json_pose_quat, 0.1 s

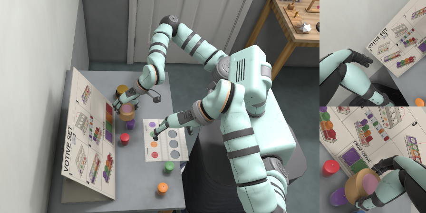R 537 -146 924, 0 1 -100, 99 13 0, 58, tips 13 3 105, 20 74 105, 5 73 105. L 434 129 1194, 0 0 -100, -100 0 0, 81, tips 13 10 103, 18 -89 104, 3 -90 105. Camera 610 512 1881, -18 -56 -81, -98 14 12
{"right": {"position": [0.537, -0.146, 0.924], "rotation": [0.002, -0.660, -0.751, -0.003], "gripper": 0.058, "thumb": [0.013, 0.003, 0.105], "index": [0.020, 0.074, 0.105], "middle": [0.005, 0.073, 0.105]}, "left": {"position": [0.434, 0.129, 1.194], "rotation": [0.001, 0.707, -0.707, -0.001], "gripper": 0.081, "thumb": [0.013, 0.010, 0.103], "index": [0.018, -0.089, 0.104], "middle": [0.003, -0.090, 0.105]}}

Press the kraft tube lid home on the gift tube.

{"right": {"position": [0.538, -0.207, 0.930], "rotation": [0.001, -0.661, -0.751, 0.000], "gripper": 0.043, "thumb": [0.014, 0.016, 0.105], "index": [0.019, 0.066, 0.105], "middle": [0.005, 0.068, 0.105]}, "left": {"rotation": [0.000, 0.707, -0.707, -0.002]}}
